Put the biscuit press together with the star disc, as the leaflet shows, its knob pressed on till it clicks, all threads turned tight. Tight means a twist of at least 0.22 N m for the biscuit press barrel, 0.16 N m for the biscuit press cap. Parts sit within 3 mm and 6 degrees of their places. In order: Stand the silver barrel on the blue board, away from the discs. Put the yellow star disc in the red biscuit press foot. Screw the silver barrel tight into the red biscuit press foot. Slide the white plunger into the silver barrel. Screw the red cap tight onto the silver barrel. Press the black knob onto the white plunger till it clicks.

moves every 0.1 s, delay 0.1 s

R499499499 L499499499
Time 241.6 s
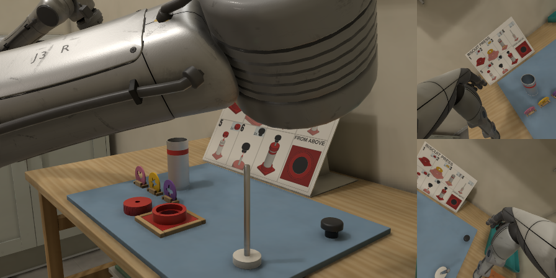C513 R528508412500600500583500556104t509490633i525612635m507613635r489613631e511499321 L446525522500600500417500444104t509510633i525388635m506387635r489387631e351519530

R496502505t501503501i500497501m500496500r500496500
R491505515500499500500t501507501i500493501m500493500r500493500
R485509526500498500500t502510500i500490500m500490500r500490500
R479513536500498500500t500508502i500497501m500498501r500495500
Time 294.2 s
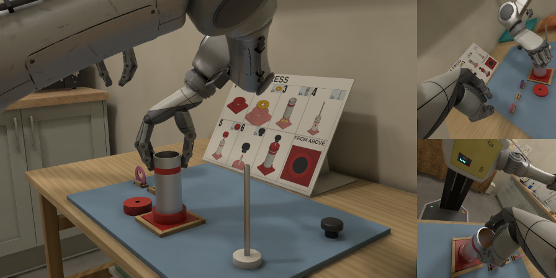C513 R479558450500600500400500502043t514522634i526582636m506580635r489575632e501483373 L444523509500600500400500493014t516465634i525434635m507434635r489434631e336497525

R500499499500500500500t502528493
Rt502528492
Rt501528492
Rt501528493m501492498
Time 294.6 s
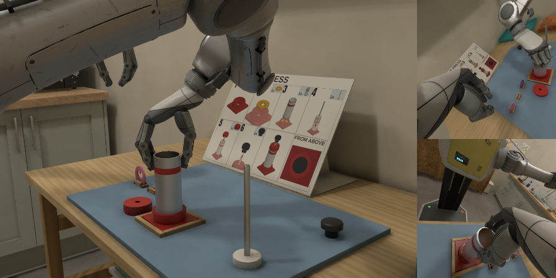C513 R479558450500600499400500503043t514522634i526582636m506580635r489575632e501483372 L444523509500600500400500493014t516465634i525434635m507434635r489434631e336498525

Rt501528493
Rt501528493
R500500497t501528492
R501500496501502499500t501528492
R501500496501508499500t501528492
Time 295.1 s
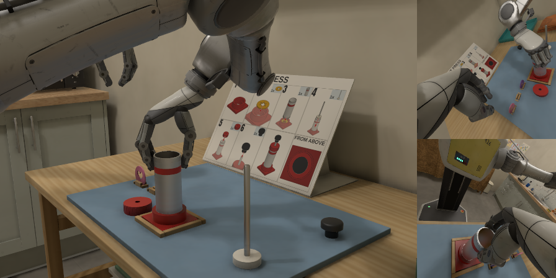C513 R479558450500600500400500504043t514522634i526582636m507580635r489575632e501483371 L444523509500600500400500493014t516465634i525434635m507434635r489434631e336497525

R501500497500514500500t501528492
R500501498500519500500t501528492
R500501498500522500500t502528492
R500500497500519500500t502528492
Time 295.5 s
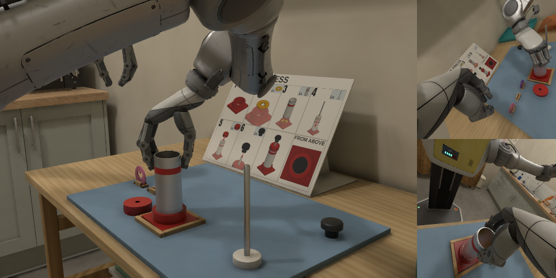C513 R480558450500600500402500521043t514522634i527582635m507580635r489575632e502482367 L444523509500600500400500493014t516465634i525434635m507434635r489434631e336497525

R499499498500499500500t502528493
Rt502528493
Rt502528493
Rt502528493m500493499
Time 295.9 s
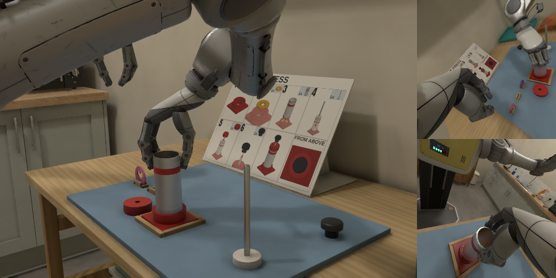C513 R479558450500600500404500527042t514522634i526582636m507579635r489575632e503481365 L444523509500600500400500493014t516465634i525434635m507434635r489434631e336498525

R500499498t502528493
Rt502525493i497483496m500494498
Rt501512498i498492499m500497499
R500499499t500499500i500500501m500500499
R500498498i500501500m500501500r500501500
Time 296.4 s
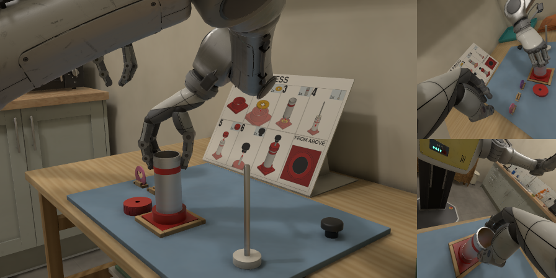C513 R479558450500600500404500528043t514521634i526583636m506580635r489575632e503481365 L444523509500600500400500493014t516465634i525434635m507434635r489434631e336497525

R500497498t500499500
R500489498i500500499m500501500r500502500
R500477499t500499500i500501500m500502500r500503500
R503468493500490500500t499494500i500505500m500506500r500507500
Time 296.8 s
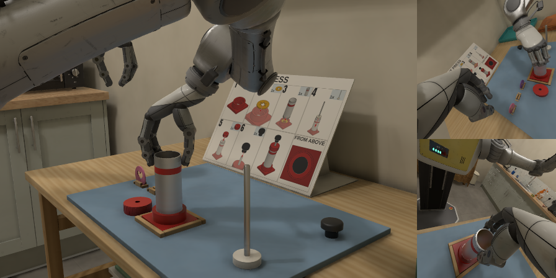C513 R480555450500600500404500528047t513519634i526584635m506582635r489576632e503480365 L445523509500600500400500493014t516465634i525434635m507434635r489434631e336497525

R509465486500475501500t499492500i499507500m500509500r500512500
R515471480500462501500t499494500i499505500m500506500
R519480476500455501500t500498500i499501500m500502500e493502522
R520486475499453501500i499498500
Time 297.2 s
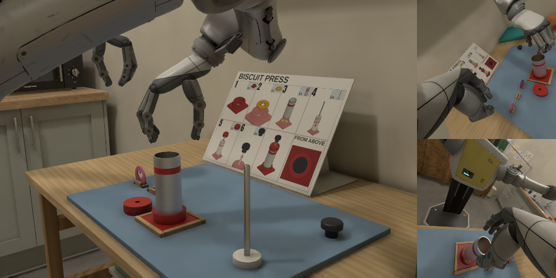C513 R484542444499600501401499487061t512512634i526590636m506590635r489588632e501478367 L444523509500600500400500493014t516465634i525434635m507434635r489434631e336497525

R519489475499452500500t500501500
R519491474498451500500
R519493474498452500500e489489513
R519494475498452500500e482476509
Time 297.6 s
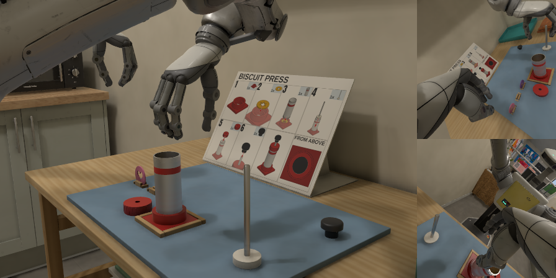C513 R493537434498600499432498426059t512513634i525588636m506589635r489589632e498477373 L444523509500600500400500493014t516465634i525434635m507434635r489434631e336498525

R518495475498452500500e477467504
R519496474498452499500e481468496
R519497473498452499500e489475486
R520499473498452499500e496481477
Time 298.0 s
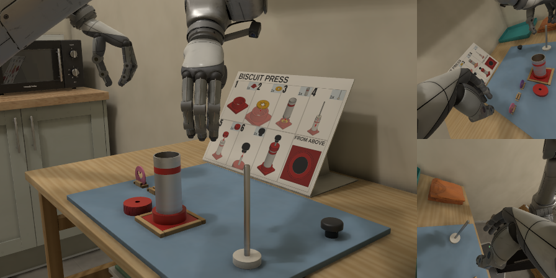C513 R501536423499600497496497400059t512513634i525588636m506589635r489589632e491465372 L444523509500600500400500493014t516465634i525434635m507434635r489434631e336497525

R520501473498452499500e500485469
R518502475498454498500e502488464
R516505477499458498500e503492462
R513508482499467499500
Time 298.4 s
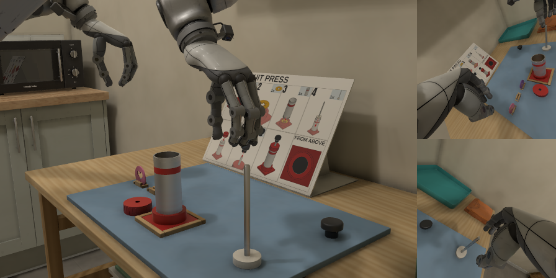C513 R509537413503600495560494420059t512513634i525588636m506589635r489589632e490458358 L445523509500600500400500493014t516465634i525434635m507434635r489434631e336498525

R509511487499477499500
R504509493500487499500
R501504497500495500500
hold
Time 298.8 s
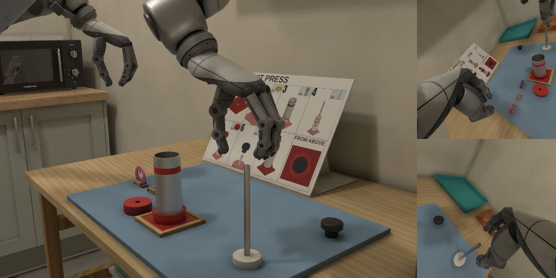C513 R513541409505600496581493441059t512513634i525588636m506589635r489589632e492457348 L445523509500600500400500493014t516465634i525434635m507434635r489434631e336498525

hold
R499508498m500499500r500499500
R499518498t501504500i500496500m500496500r500496500
R500522499t501505500i500495500m500495500r500495500
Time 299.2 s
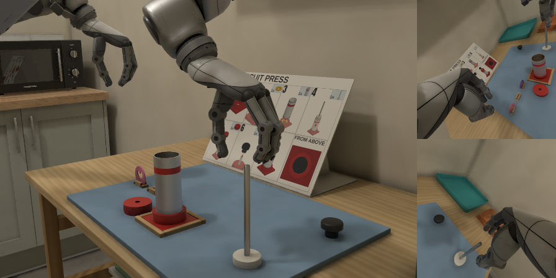C513 R512543408505600495581493441059t512513634i525588636m506588635r489588632e492457348 L444523509500600500400500493014t516465634i525434635m507434635r489434631e336498525

R500521499i500495500m500495500r500495500
R499516499t501504500i500495500m500495500r500494500
R499510498t501504500i500495500m500495500r500494500
R500504498t501504500i500494500m500495500r500494500
